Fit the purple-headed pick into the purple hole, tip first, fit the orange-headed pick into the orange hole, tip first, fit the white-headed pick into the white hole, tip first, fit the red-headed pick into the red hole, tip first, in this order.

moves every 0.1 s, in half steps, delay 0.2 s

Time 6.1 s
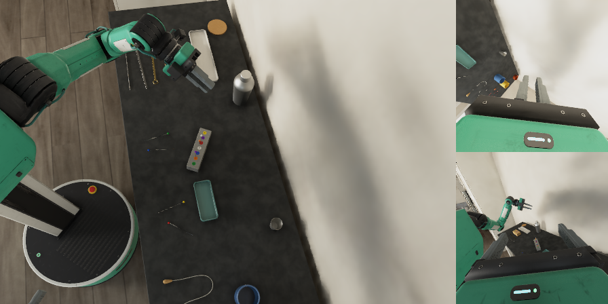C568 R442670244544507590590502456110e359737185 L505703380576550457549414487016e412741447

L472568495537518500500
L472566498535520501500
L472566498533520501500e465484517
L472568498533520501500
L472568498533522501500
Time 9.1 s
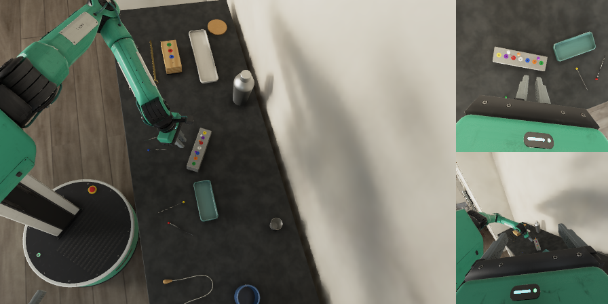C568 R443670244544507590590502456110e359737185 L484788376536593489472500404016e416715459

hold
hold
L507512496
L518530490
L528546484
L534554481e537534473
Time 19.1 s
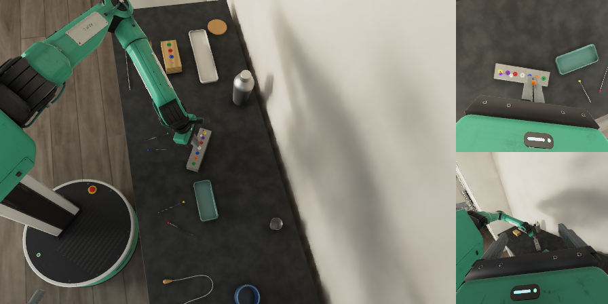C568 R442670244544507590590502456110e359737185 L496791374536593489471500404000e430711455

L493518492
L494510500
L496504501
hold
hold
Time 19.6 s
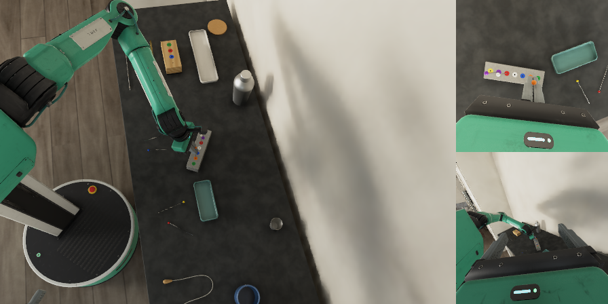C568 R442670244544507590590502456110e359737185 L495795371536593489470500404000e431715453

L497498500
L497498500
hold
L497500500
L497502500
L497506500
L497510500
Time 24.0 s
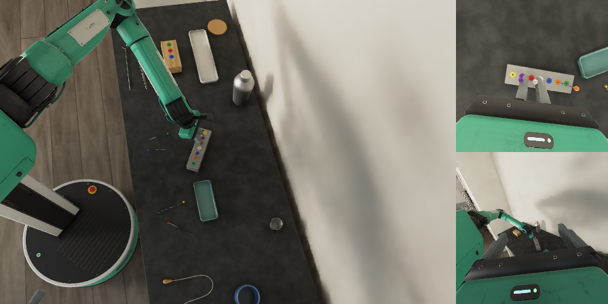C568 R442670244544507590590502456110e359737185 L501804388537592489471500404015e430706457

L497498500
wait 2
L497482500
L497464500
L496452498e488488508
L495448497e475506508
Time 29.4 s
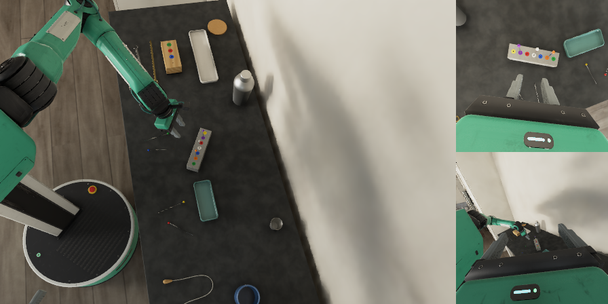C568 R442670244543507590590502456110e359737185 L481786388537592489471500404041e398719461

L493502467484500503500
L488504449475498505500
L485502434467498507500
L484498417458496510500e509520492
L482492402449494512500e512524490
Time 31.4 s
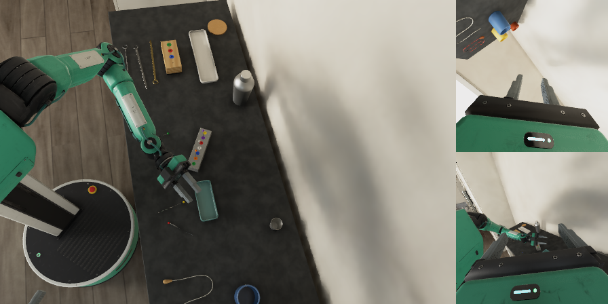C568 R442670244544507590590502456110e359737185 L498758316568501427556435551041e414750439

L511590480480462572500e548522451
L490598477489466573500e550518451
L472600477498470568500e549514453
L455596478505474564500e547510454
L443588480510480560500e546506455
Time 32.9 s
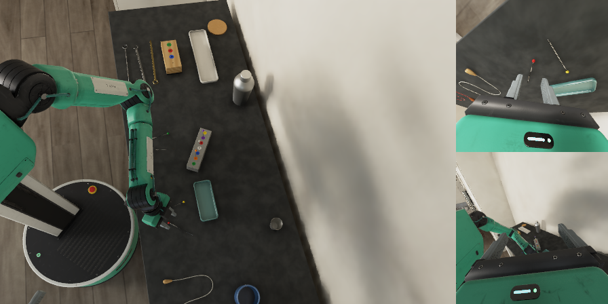C568 R442670244544507590590502456110e359737185 L474809307535592484540501592041e442759409

L497498503e502500499
Le500500497
hold
hold
hold
hold
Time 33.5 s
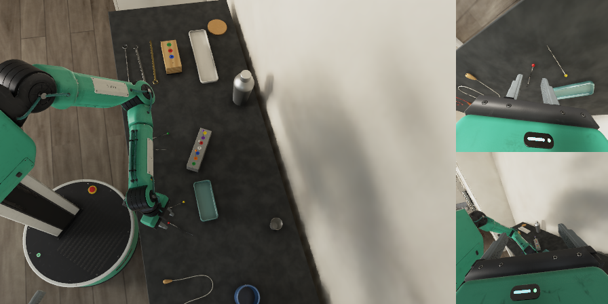C568 R442670244544507590590502456110e359737185 L472809308533593486540500592041e443759408

L501500502
hold
L498498501
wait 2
L506518498500502500480
L513536494500506500500
L515546493500506500500
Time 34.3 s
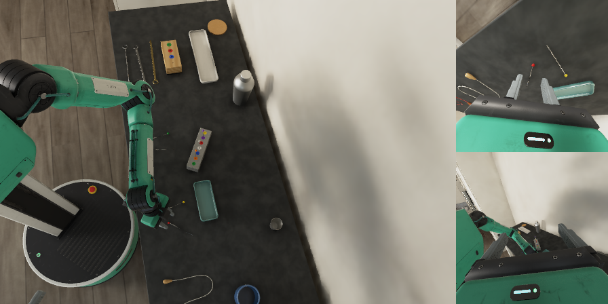C568 R442670244544507590590502456110e359737185 L472810308533593486540500592041e443759408

L512546492500506500500
L506534495
L503518497
L500508500
hold
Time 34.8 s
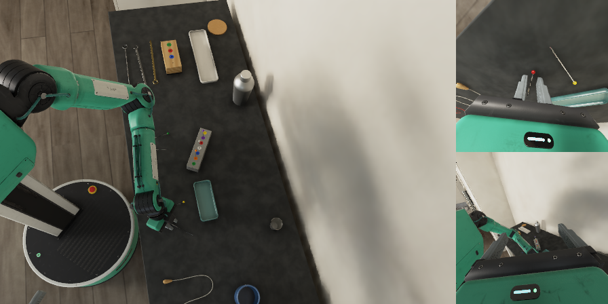C568 R442670244544507590590502456110e359737185 L476820306532594485544500590021e443760406

hold
L498498501500500500480
hold
hold
hold
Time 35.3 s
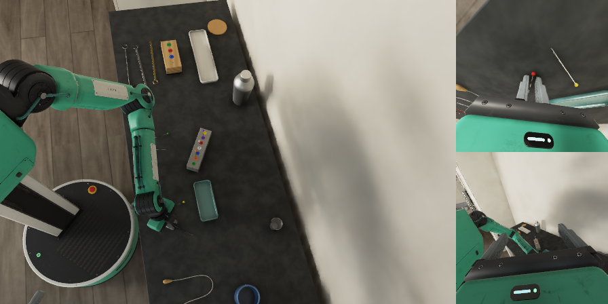C568 R442670244544507590590502456110e359737185 L476822306532594485544500590004e443760405

hold
L497490500
L497478500
L498464501
L498458501
L498460501e506496498
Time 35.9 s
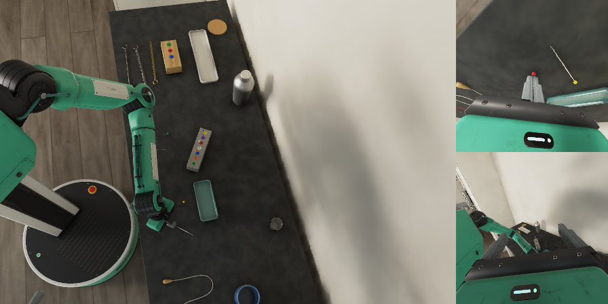C568 R442670244544507590590502456110e359737185 L476819306532594484544500590000e443760406

L498470501
L497486500
hold
L498498501
hold
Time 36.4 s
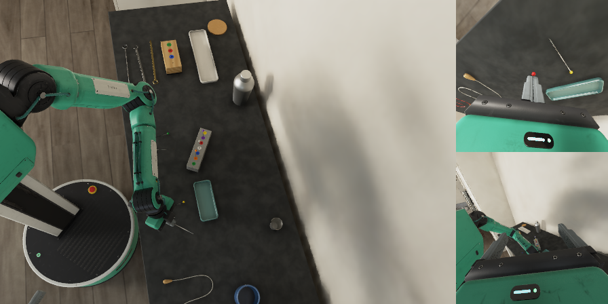C568 R442670244544507590590502456110e359737185 L476812306532594484544500590000e444758406

L498496501500498500500
L496490495497492500500
L492480491494484500500
L487470485490474498500
L484462482489468496500
L484458482487466498500
L486454483486466496500
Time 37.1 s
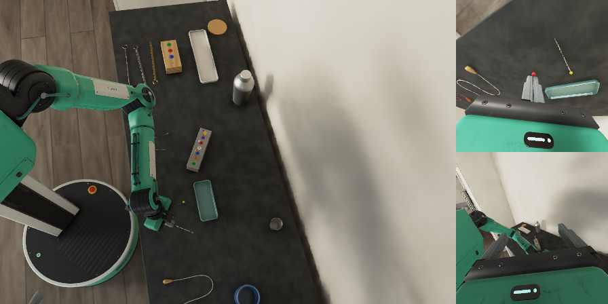C568 R442670244544507590590502456110e359737185 L475807303535592485531504595000e442761403

L487454488486464496500
L485454492486464496500
L485452495483466496500e475524474
L487450500483466496500e473524478
L490450506483464496500
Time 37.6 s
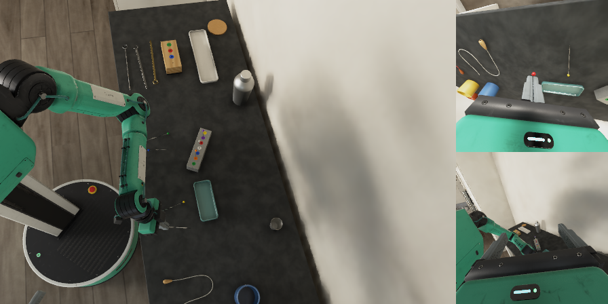C568 R442670244544507590590502456110e359737185 L471795300543589486499516599000e437767397

L492452515483466496500
L492458525483466496500
L495464534482466497500
L498470541480468496500
L501476547480468496500
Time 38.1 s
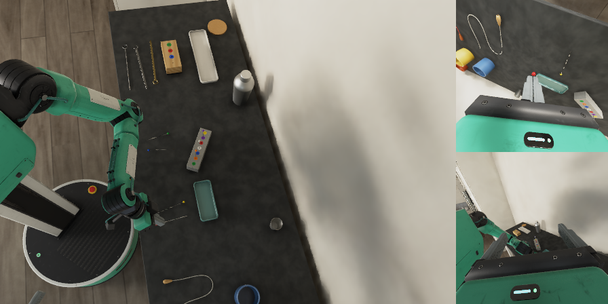C568 R442670244544507590590502456110e359737185 L469784302549586486472530591000e431771396

L503484550480468496500
L505490551480466496500
L505494551479468494500
L505496551479468494500
L505498551478470495500e445498537
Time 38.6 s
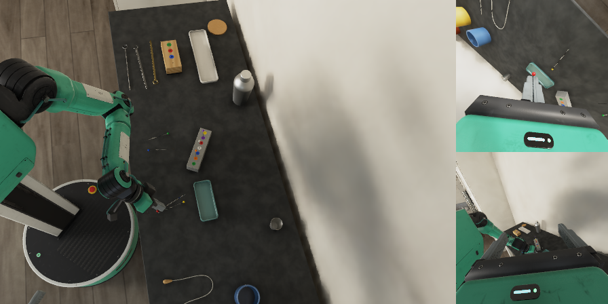C568 R442670244544507590590502456110e359737185 L470779314556582487449547572000e422771404

L506498550478470495500e443496535
L507500552478470495500e443494535
L507500552476470494500e445492534
L506500550476470494500e442492531
L508500549476470494500
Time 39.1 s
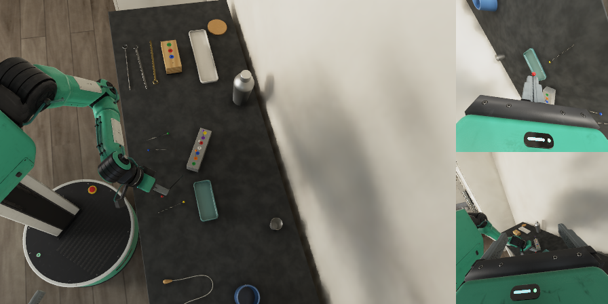C568 R442670244544507590590502456110e359737185 L472778327563577488434561544000e407770415

L509502550475470495500
L509502550475472495500
L509502550474472494500
L508502549474472494500
L508502549474474494500
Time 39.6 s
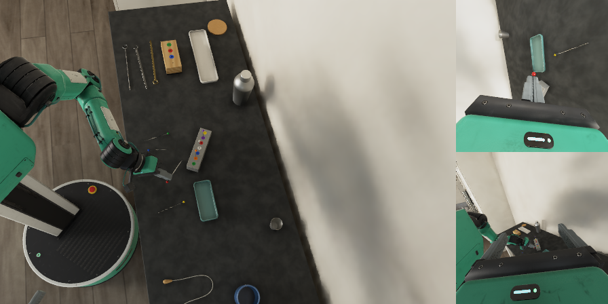C568 R442670244544507590590502456110e359737185 L474779340570571489430570510000e391767423

L508502549474474494500
L509502550474474494500
L509502547474474494500
L509504547472474495500
L509504547471476494500
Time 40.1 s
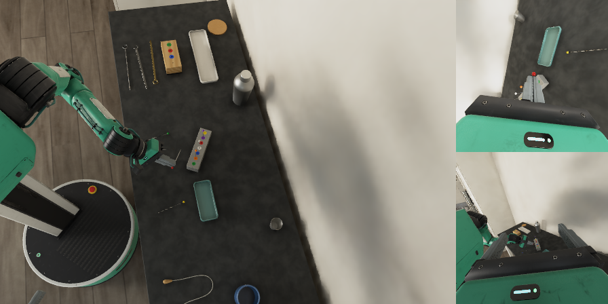C568 R442670244544507590590502456110e359737185 L477780353576565490435572475000e374764425

L508502549471476494500
L508502549471476494500
L510502549471476494500
L510502549469478492500
L511502546469478492500
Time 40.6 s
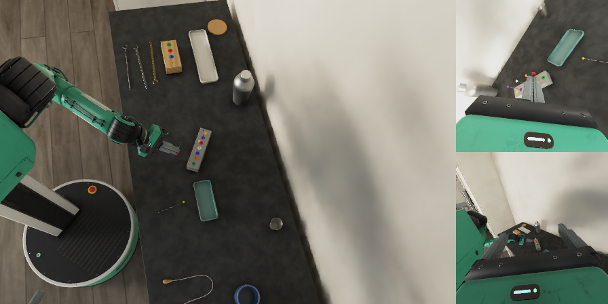C568 R442670244544507590590502456110e359737185 L480781366581558492448563443000e359762422

L511502546469478495500
L515502545468480493500
L518504545469480492500
L521504543468480493500
L525504539468480493500
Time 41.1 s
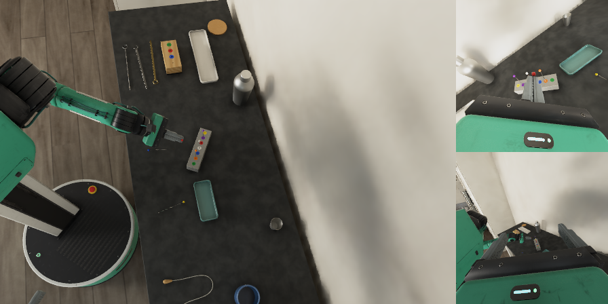C568 R442670244544507590590502456110e359737185 L484782378586551493466546418000e351762417

L532506534468482493500
L536508527468482493500
L540508516468482493500
L541510507468484493500
L537508503474488494500
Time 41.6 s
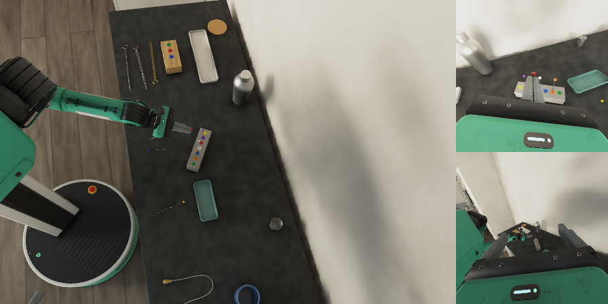C568 R442670244544507590590502456110e359737185 L492784388590544494484520403000e352766410

L531508500482492494500
L516510500492494497500
L504512502
L498508501500500500500
L497504500
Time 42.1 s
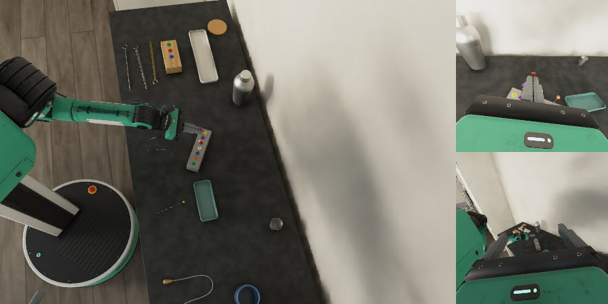C568 R442670244544507590590502456110e359737185 L501787388592538495495501400000e358772401

hold
hold
L498500501
hold
hold
hold
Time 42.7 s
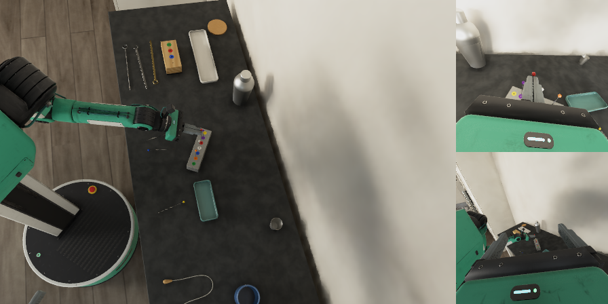C568 R442670244544507590590502456110e359737185 L501788388592538495495501400000e358772401

L499502498
L500506494
L500508494
L499510498
L497512500
L496512501
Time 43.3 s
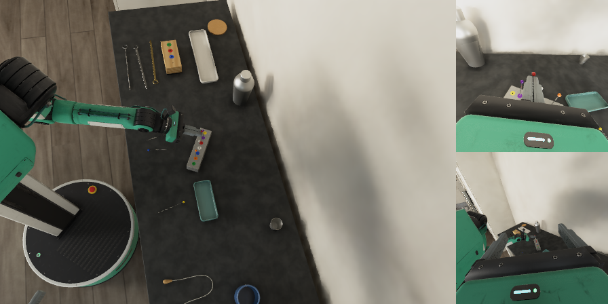C568 R442670244544507590590502456110e359737185 L501790387592538495495501400000e358773400

L498516501
L498522501
L498524501
L498522501
L498518501
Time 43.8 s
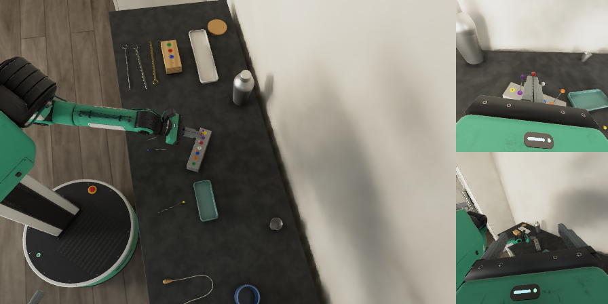C568 R442670244544507590590502456110e359737185 L501795387592538495495501400000e358773399

L498514501
L498508501
hold
hold
L497498500500500500516
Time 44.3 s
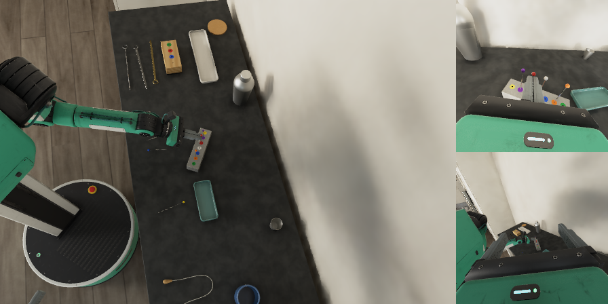C568 R442670244544507590590502456110e359737185 L501799387592538495495501400000e358773398

hold
hold
hold
L496498501
L480494504
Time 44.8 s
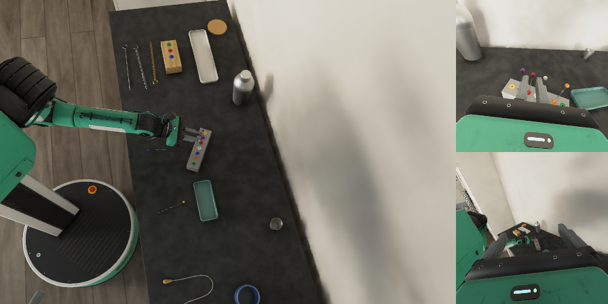C568 R442670244544507590590502456110e359737185 L501799387592538495495501400017e358774398

L461486504
L442474503
L432458503500500500540
L437440504500500500540
L454428505499500498540
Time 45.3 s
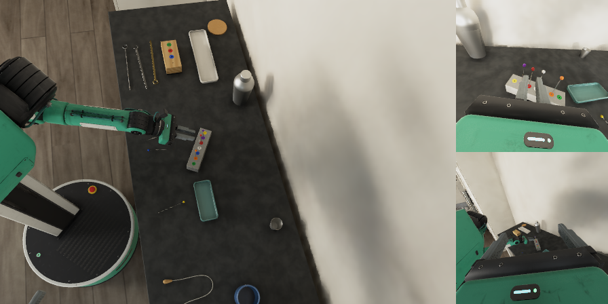C568 R442670244543507590590502456110e359737185 L492795388592539495495501400018e351770399

L469436503499500498540
L480454501500500500540
L490476501500500500528
hold
hold
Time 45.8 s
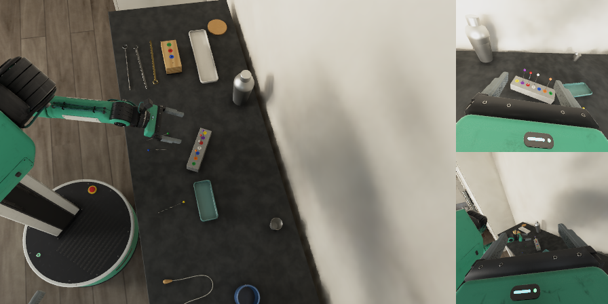C568 R442670244544507590590502456110e359737185 L483780388592539495495500400109e340764401

hold
hold
hold
hold
hold
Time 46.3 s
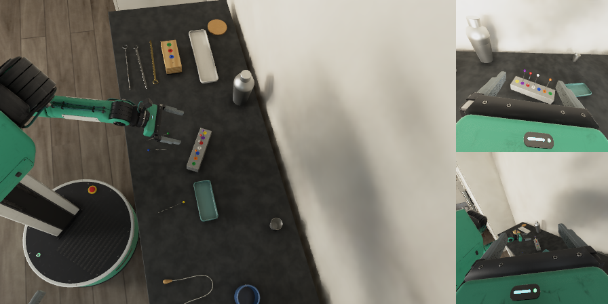C568 R442670244544507590590502456110e359737185 L482780388592538495495500400110e340763401

hold
hold
hold
hold
hold
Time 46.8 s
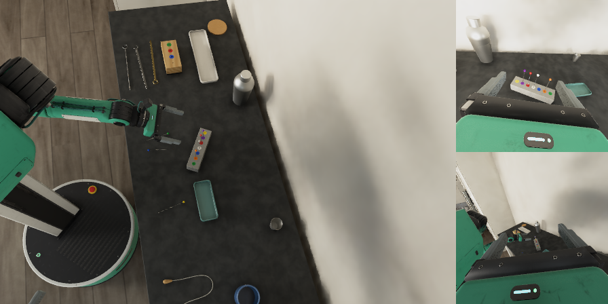C568 R442670244544507590590502456110e359737185 L482780388592538495495500400110e340763401

done
